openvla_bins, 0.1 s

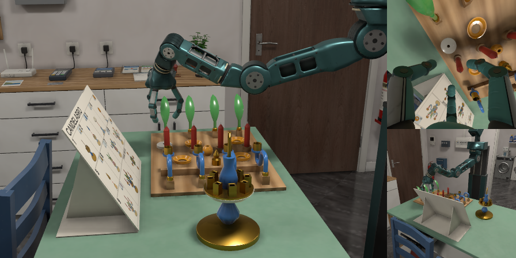R -105 -47 1464, 0 95 32, 61 25 -75, 70, tips 0 -43 153, 38 22 153, -37 22 152. Base. Camera 571, -1 -95 -32

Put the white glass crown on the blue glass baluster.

129 137 136 128 130 127 120 128 128 128 128 128 128 128 128 128 128 128 128
